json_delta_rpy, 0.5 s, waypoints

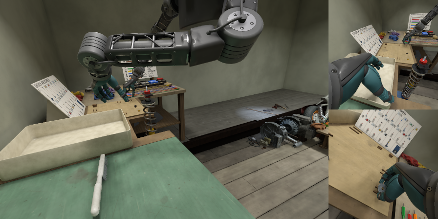R 339 -508 867, 0 0 -100, 100 0 0, 27, tips 15 25 124, 24 66 125, 6 68 125, -10 41 58. L 480 128 1031, -43 -25 -87, -51 86 0, 91, tips 15 6 124, 21 -99 125, 4 -100 125, -13 -99 121. Base. Camera 517 737 1182, -33 -88 -35, -93 37 -7

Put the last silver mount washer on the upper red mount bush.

{"right": {"position": {"x": 0.0, "y": 0.0, "z": 12.0}, "rotation": {"roll": 0.2, "pitch": -0.1, "yaw": 0.1}, "grip": 0.13, "thumb": {"thumb_x": 1.0, "thumb_y": 9.0, "thumb_z": -2.0}, "index": {"index_x": -0.5, "index_y": -3.1, "index_z": -0.8}, "middle": {"middle_x": -0.1, "middle_y": -4.6, "middle_z": -1.6}, "ring": {"ring_x": 0.0, "ring_y": 0.9, "ring_z": -1.6}}, "left": {"position": {"x": 0.7, "y": 0.5, "z": 0.7}, "thumb": {"thumb_x": -0.1, "thumb_y": 0.2, "thumb_z": 0.1}, "index": {"index_x": 0.0, "index_y": -0.2, "index_z": 0.0}, "middle": {"middle_x": 0.1, "middle_y": -0.3, "middle_z": 0.3}, "ring": {"ring_x": 0.0, "ring_y": 0.1, "ring_z": 0.1}}, "base": {"forward": -0.5, "left": 0.0, "turn_left": 0.0}}
